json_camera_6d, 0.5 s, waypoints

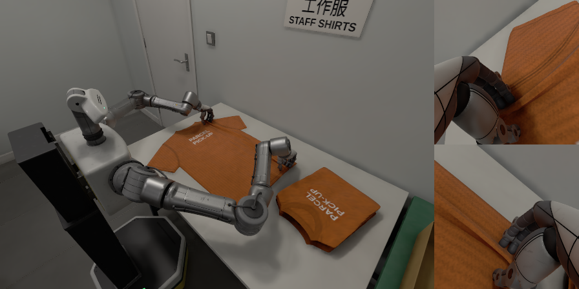R 340 109 1088, 3 78 63, 71 -46 53, 32, tips 14 25 134, 25 74 135, 6 73 135, -11 71 131. L -66 -154 1426, 3 78 63, -72 45 -53, 33, tips 14 -25 134, 25 -74 135, 7 -74 135, -11 -72 131. Base. Camera 792, -2 -78 -63
{"right": {"position": [0.340, 0.109, 1.088], "rotation": [-0.699, -0.435, 0.567, 0.715, -0.455, 0.531], "gripper": 0.032, "thumb": [0.014, 0.025, 0.134], "index": [0.025, 0.074, 0.135], "middle": [0.006, 0.073, 0.135], "ring": [-0.011, 0.071, 0.131]}, "left": {"position": [-0.066, -0.154, 1.426], "rotation": [0.696, 0.436, -0.571, -0.717, 0.454, -0.529], "gripper": 0.033, "thumb": [0.014, -0.025, 0.134], "index": [0.025, -0.074, 0.135], "middle": [0.007, -0.074, 0.135], "ring": [-0.011, -0.072, 0.131]}, "base": [0.000, 0.000, 0.000]}

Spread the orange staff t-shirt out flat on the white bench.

{"right": {"position": [0.335, 0.117, 1.086], "rotation": [-0.699, -0.436, 0.568, 0.715, -0.451, 0.534], "gripper": 0.017, "thumb": [0.015, 0.031, 0.134], "index": [0.025, 0.064, 0.135], "middle": [0.006, 0.063, 0.135], "ring": [-0.011, 0.062, 0.131]}, "left": {"position": [-0.072, -0.148, 1.425], "rotation": [0.697, 0.437, -0.568, -0.717, 0.449, -0.534], "gripper": 0.020, "thumb": [0.015, -0.031, 0.134], "index": [0.025, -0.066, 0.135], "middle": [0.007, -0.066, 0.135], "ring": [-0.011, -0.062, 0.131]}, "base": [0.000, 0.000, 0.000]}
